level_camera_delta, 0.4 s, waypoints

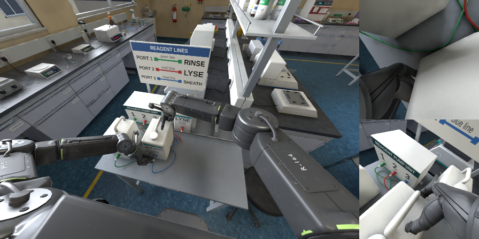R -84 504 408, -27 92 -30, 8 33 94, 68, tips 13 0 104, 20 82 105, 5 81 105, -9 34 56, -18 33 50. L -141 634 272, 87 49 1, 48 -87 11, 7, tips 9 -30 104, 26 -49 106, 2 -50 105, -8 -36 47, -18 -35 43. Base. Camera 687, 0 75 66, 100 0 0

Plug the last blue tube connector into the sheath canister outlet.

R496501492498499501477t500500500i499478500m500483499l500500500 L496501486502500499493t506475490i492514495m501513494r500500500l500500501 B500500500
